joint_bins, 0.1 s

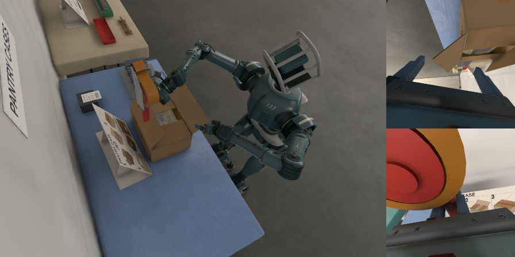R joints 115 35 -104 81 55 -37 62, 714 -151 452, 93 23 -29, 21 -97 -7, 22. L joints 115 31 -115 112 134 -27 125, 400 -53 260, 0 -75 -66, 95 -22 24, 110. Torso joints 364. Base. Camera 889 517 1240, -34 -48 -81, -89 45 11

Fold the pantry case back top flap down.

125 135 127 128 102 129 135 1 128 127 128 128 128 128 128 255 128 128 128 128
